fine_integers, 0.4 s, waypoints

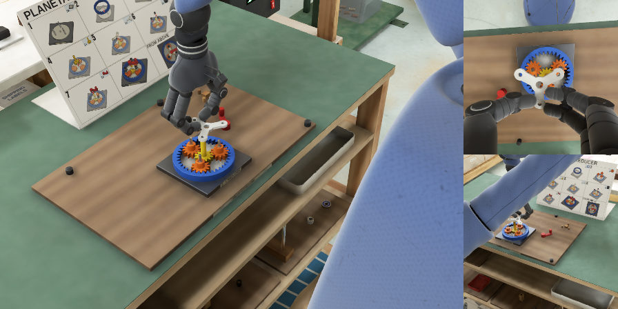R 640 -46 108, 1 0 -100, 0 100 0, 12, tips 0 -18 159, 15 16 160, -15 16 161. Camera -186 630 927, 55 -52 -65, -69 -72 -2
64048,-4587,10753,33,31344,-69,1167,0,-1837,15889,1517,1597,16016,-1517,1563,16056

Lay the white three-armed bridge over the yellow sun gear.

63422,-2762,10061,-654,31357,-13,0,0,-373,15003,1517,408,15383,-1517,277,15391
